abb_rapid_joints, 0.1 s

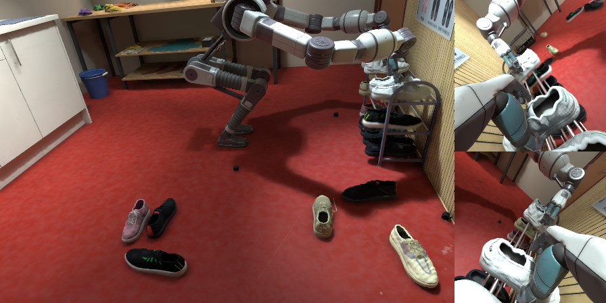R joints 116 38 -70 71 102 -65 -68, 953 -165 477, 15 1 -99, 2 100 1, 98, tips 21 -1 153, 30 117 155, 5 118 154. L joints 110 33 -58 69 94 -71 -70, 964 139 479, 18 -3 -98, 2 100 -2, 91, tips 21 -2 153, 30 -114 154, 6 -113 155. Torso joints 50. Base. Camera 460 -1983 1109, -22 83 -51, 97 20 -11
T_ROB_R: MoveAbsJ [115.8,37.7,-70.3,71.2,102.2,-65.3,-68.0], vmax, fine, tool0;
T_ROB_R: g_MoveTo 97.9;
T_ROB_R: Set_thumb [21.5,-0.9,152.7];
T_ROB_R: Set_index [29.7,117.2,154.6];
T_ROB_R: Set_middle [5.5,117.6,154.1];
T_ROB_L: MoveAbsJ [110.0,32.7,-58.1,69.4,93.7,-70.6,-69.7], vmax, fine, tool0;
T_ROB_L: g_MoveTo 90.5;
T_ROB_L: Set_thumb [21.5,-2.4,153.0];
T_ROB_L: Set_index [30.2,-113.5,154.4];
T_ROB_L: Set_middle [6.1,-113.1,154.7];
Set_torso [49.6];
Set_base [0.0,0.0,0.0];

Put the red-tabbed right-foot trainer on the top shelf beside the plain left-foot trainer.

T_ROB_R: MoveAbsJ [118.2,39.2,-71.1,74.0,103.2,-66.2,-65.6], vmax, fine, tool0;
T_ROB_R: g_MoveTo 99.1;
T_ROB_R: Set_thumb [21.5,-2.5,152.7];
T_ROB_R: Set_index [29.7,117.5,154.5];
T_ROB_R: Set_middle [5.5,117.9,154.1];
T_ROB_L: MoveAbsJ [112.0,34.3,-58.9,72.4,94.9,-71.5,-67.1], vmax, fine, tool0;
T_ROB_L: g_MoveTo 92.8;
T_ROB_L: Set_thumb [21.4,-0.9,153.0];
T_ROB_L: Set_index [30.2,-115.1,154.4];
T_ROB_L: Set_middle [6.1,-115.1,154.7];
Set_base [-0.2,0.2,0.0];
